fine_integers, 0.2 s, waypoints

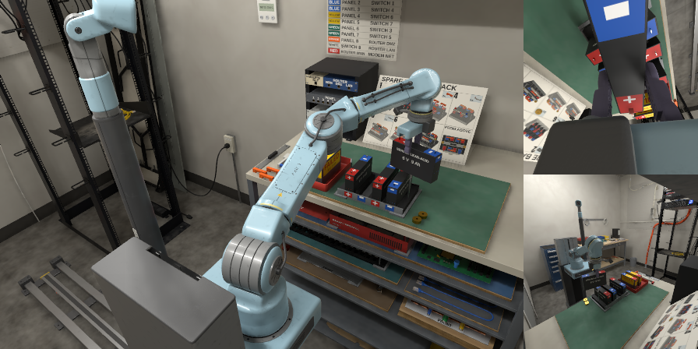R 708 -144 236, 0 0 -100, -96 29 0, 34. Base. Camera -372 -425 836, 64 55 -54, 60 -79 -9
70760,-14407,23646,-18735,25148,-1,3359,0,0,0

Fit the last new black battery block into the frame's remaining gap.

71034,-11867,23946,-14972,27650,27,2518,-4,-3,-1
